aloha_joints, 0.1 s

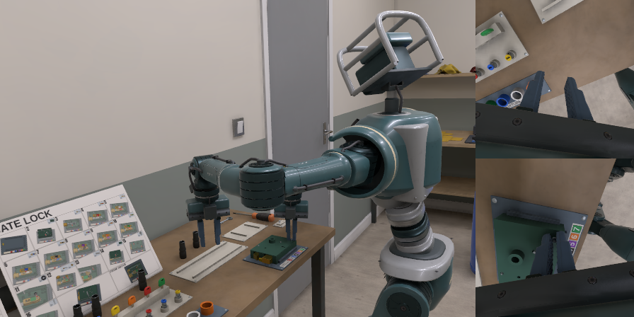R joints 54 8 -75 105 56 -105 152, 335 42 44, 1 1 -100, -91 -42 -1, 8. L joints 102 78 -104 110 91 -86 -8, 399 387 147, 1 -1 -100, -64 -77 0, 30. Torso joints 439. Base. Camera -288 1181 595, 58 -79 -21, -81 -58 -5
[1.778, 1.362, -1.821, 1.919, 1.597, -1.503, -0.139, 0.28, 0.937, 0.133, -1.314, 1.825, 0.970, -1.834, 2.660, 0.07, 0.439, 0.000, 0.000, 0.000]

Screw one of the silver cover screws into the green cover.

[1.778, 1.361, -1.821, 1.918, 1.597, -1.503, -0.139, 0.28, 0.935, 0.136, -1.315, 1.822, 0.967, -1.830, 2.656, 0.12, 0.439, 0.000, 0.000, 0.000]
